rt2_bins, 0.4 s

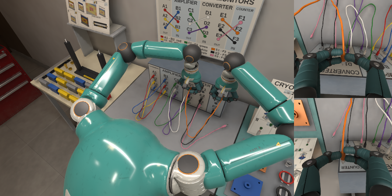R 504 -209 216, 11 1 -99, -4 100 1, 3, tips 0 -11 129, 12 9 130, -12 10 130. L 482 -60 223, 12 0 -99, -3 100 -1, 3, tips 0 12 129, 12 -8 130, -12 -10 130. Base. Camera -115 -275 868, 52 43 -74, 55 -83 -10

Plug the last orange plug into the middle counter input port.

0 138 144 67 128 128 128 255 128 128 128 128 128 128 128 128 128 142 146 107 128 128 113 255 128 128 128 128 128 128 128 128 128 128 128 128
